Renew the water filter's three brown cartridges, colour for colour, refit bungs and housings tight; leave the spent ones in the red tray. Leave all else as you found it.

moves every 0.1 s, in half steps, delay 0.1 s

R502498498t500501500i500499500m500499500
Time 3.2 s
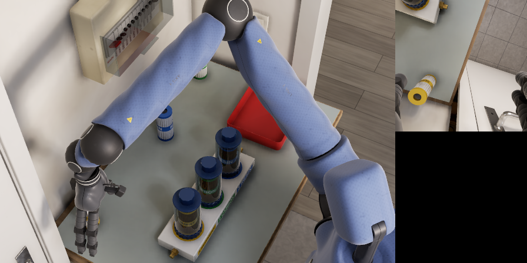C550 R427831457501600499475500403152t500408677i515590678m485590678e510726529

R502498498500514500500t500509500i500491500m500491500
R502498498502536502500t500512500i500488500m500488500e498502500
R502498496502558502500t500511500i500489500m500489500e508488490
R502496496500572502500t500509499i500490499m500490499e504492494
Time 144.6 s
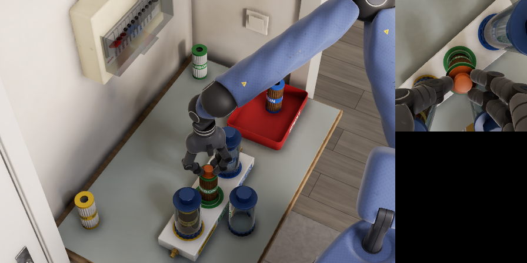C550 R497850509505600502596495529021t500478677i515523678m485520678e592721538

Rt500501499m500495500
Rt500506498i500496499m500496499
Rt500516494i500488496m500489496
Rt500525489i500481493m500482493
Rt500527487i500481493m500481492
R502494498i500480492m500480492
R502486498
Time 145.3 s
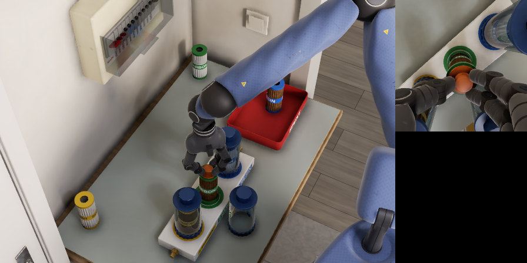C550 R497850509505600501596495529015t500481676i515521677m485517677e592721538

R500480498
R498472496m500482493e508486488
R498462496
R500460496
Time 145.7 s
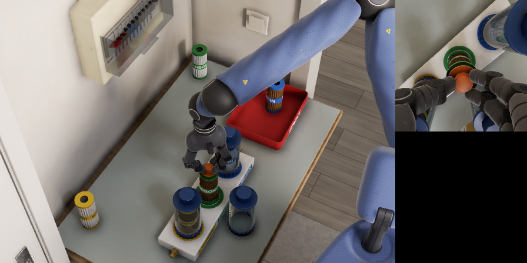C550 R498847510504600501596495529014t500482676i515521677m485517677e593719536

R500474496
hold
hold
hold
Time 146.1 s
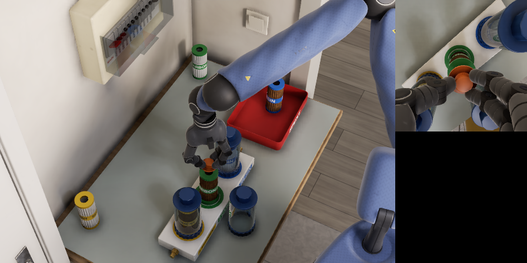C550 R498842509504600502596495529014t500482676i515521677m485517677e595717534

R484492510500514500500
R466488525500528500500
R445500545500534500500
R429518557500536500500e442532507
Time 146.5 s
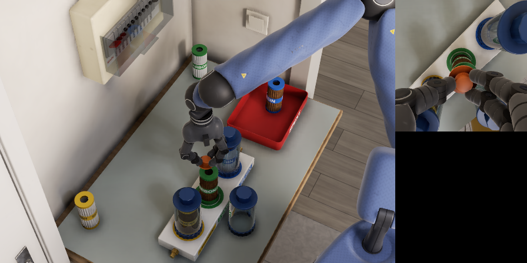C550 R494841512505600501598495519014t500482676i515521677m485517677e593718535

R421536564500536500500
R425546560502536500500
R437564551502536500500
R451580539502534502500
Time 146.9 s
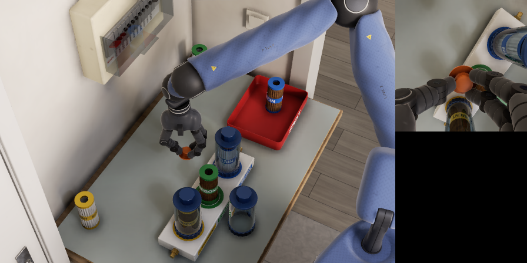C550 R479847525506600499600494494014t500482676i515521677m485517677e580726537

R468596525502534502500
R484604510502536502500e465572543
R494606500502536502500
R498600498502534502500
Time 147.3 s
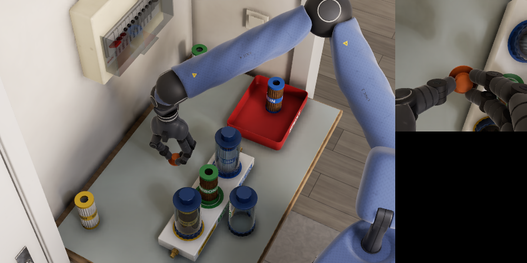C550 R472867532506600498595494468014t500482676i515521677m485517677e571740545

R500586498502532502500
R500566498500528502500
R500542496500518502500
R500526496
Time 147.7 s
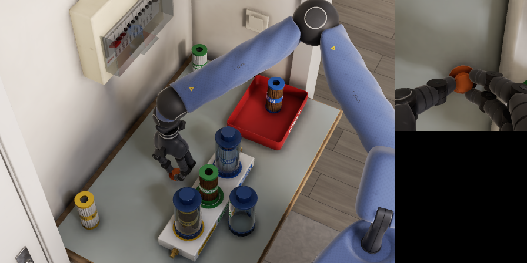C550 R472885532504600497585495447014t500482676i515521677m485517677e567754553

R500510496
hold
hold
R500500498t500513495i500490497m500491497
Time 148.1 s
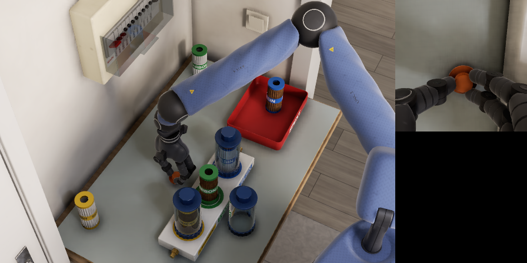C550 R472888532504600497583495445014t500482676i515520677m485517677e566756554

R500498498500498500500t500499500i500499500m500499500
Rt500498500i500501500m500501500
R500498496500500500500t500498500i500503500m500503500
Rt500497500i500504500m500504500
R500494498t500491500i500509500m500510500
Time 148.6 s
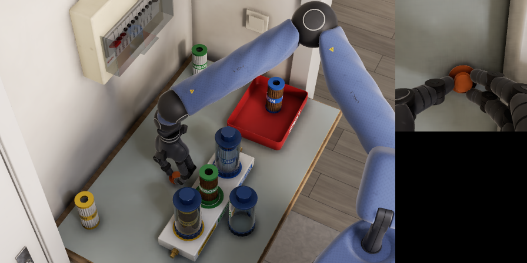C550 R472888532504600497583495445019t500479676i515523677m485519677e567756554

R500474498502502500500t500480499i500519500m500521500e502484492
R500450496502508500500t500477500i500522501m500524501e508472488
R500422494500516500500t500484500i500513500m500517500e520464488
R502404496500524500500i500505500m500508500e528462489
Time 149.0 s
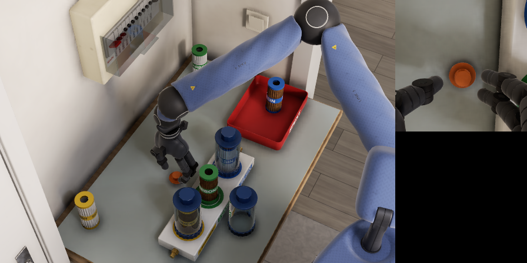C550 R472882532504600498581496442059t500459676i515542678m485540678e568752553

R506392496500530500500t500499500m500502500e532456487
R508390490500532500500e532454485
R514392486500530500500e534454483
R520394480502530500500e538456483
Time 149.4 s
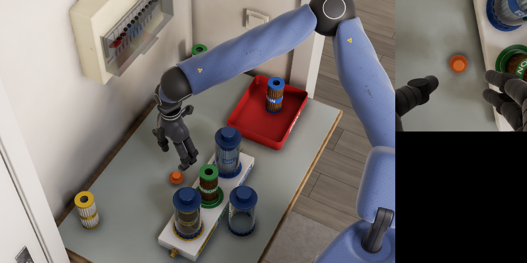C550 R473860531502600497567496426066t500455676i515543678m485544678e575743550

R535404467500530500500e544460487
R549420455500530500500
R563452445500530500500
R575484436500530498500
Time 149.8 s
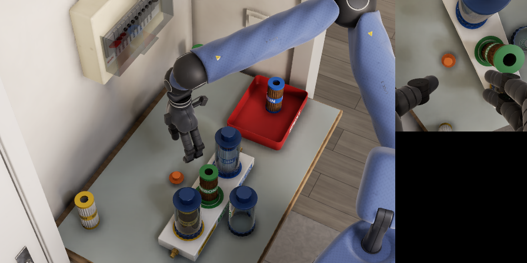C550 R481841524500600498549498413066t500455676i515543678m485544678e585733547

R575508434500530498500e542506523
R567518439500530498500e534510523
R545526457500530498500
R522528478500528500500
